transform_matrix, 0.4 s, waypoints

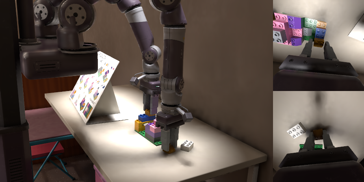R 332 -318 23, 0 0 -100, -98 -21 0, 30. L 373 -121 87, 1 0 -100, -3 100 0, 40. Base. Camera -232 -1086 481, 47 84 -27, 88 -48 2
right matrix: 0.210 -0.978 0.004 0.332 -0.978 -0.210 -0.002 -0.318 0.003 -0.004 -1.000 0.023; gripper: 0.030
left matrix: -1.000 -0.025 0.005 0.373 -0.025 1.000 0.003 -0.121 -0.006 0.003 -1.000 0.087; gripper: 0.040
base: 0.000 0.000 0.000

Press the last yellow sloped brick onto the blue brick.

right matrix: 0.211 -0.978 0.004 0.332 -0.978 -0.211 -0.003 -0.318 0.004 -0.003 -1.000 0.067; gripper: 0.000
left matrix: -1.000 -0.025 0.004 0.378 -0.025 1.000 -0.004 -0.113 -0.004 -0.004 -1.000 0.117; gripper: 0.080
